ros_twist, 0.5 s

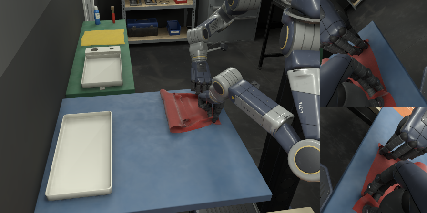R 233 -98 15, 0 0 -100, 4 100 0, 9, tips 15 30 125, 24 54 126, 7 54 126, -10 40 66, -21 39 60. L 232 40 15, 0 -1 -100, -3 100 -1, 4, tips 15 -33 125, 24 -53 126, 6 -50 126, -10 -40 66, -22 -39 59. Base. Camera 518 852 630, -10 -82 -56, -99 12 0

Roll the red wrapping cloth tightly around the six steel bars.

right_twist: {linear: {x: 0.003, y: 0.002, z: 0.009}, angular: {x: 0.00, y: 0.00, z: 0.00}}
right_gripper: {position: 0.000}
right_thumb: {thumb_x: 0.001, thumb_y: 0.016, thumb_z: 0.000}
right_index: {index_x: -0.001, index_y: -0.010, index_z: -0.001}
right_middle: {middle_x: -0.001, middle_y: -0.008, middle_z: -0.001}
right_ring: {ring_x: 0.000, ring_y: 0.000, ring_z: 0.000}
right_little: {little_x: 0.000, little_y: 0.000, little_z: 0.000}
left_twist: {linear: {x: 0.003, y: -0.001, z: 0.007}, angular: {x: 0.00, y: 0.00, z: 0.00}}
left_gripper: {position: 0.000}
left_thumb: {thumb_x: -0.001, thumb_y: -0.016, thumb_z: 0.000}
left_index: {index_x: -0.001, index_y: 0.006, index_z: -0.001}
left_middle: {middle_x: 0.000, middle_y: 0.003, middle_z: 0.000}
left_ring: {ring_x: 0.000, ring_y: 0.000, ring_z: 0.000}
left_little: {little_x: 0.000, little_y: 0.000, little_z: 0.000}
cmd_vel: {linear: {x: 0.000, y: 0.000}, angular: {z: 0.000}}
